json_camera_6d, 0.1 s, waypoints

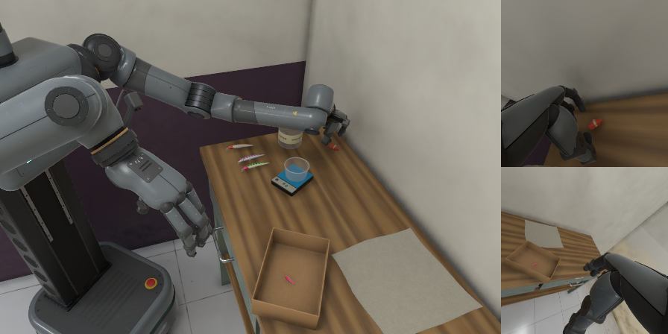R -125 85 586, -1 75 66, 89 30 -34, 96, tips 17 -13 122, 29 106 123, 6 107 125, -18 107 121. L 268 -92 1199, 0 74 68, -62 53 -58, 23, tips 17 -19 107, 27 -75 109, 6 -44 75, -13 -40 66. Camera 1544, 1 -75 -66
{"right": {"position": [-0.125, 0.085, 0.586], "rotation": [0.458, -0.582, 0.672, 0.889, 0.305, -0.343], "gripper": 0.096, "thumb": [0.017, -0.013, 0.122], "index": [0.029, 0.106, 0.123], "middle": [0.006, 0.107, 0.125], "ring": [-0.018, 0.107, 0.121]}, "left": {"position": [0.268, -0.092, 1.199], "rotation": [0.782, 0.425, -0.456, -0.623, 0.528, -0.577], "gripper": 0.023, "thumb": [0.017, -0.019, 0.107], "index": [0.027, -0.075, 0.109], "middle": [0.006, -0.044, 0.075], "ring": [-0.013, -0.040, 0.066]}}

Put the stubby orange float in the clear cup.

{"right": {"position": [-0.126, 0.085, 0.586], "rotation": [0.458, -0.582, 0.672, 0.889, 0.305, -0.342], "gripper": 0.096, "thumb": [0.017, -0.013, 0.122], "index": [0.029, 0.106, 0.124], "middle": [0.006, 0.107, 0.125], "ring": [-0.018, 0.107, 0.121]}, "left": {"position": [0.272, -0.080, 1.215], "rotation": [0.841, 0.369, -0.397, -0.541, 0.548, -0.637], "gripper": 0.024, "thumb": [0.017, -0.018, 0.107], "index": [0.026, -0.074, 0.109], "middle": [0.006, -0.044, 0.075], "ring": [-0.013, -0.040, 0.067]}}
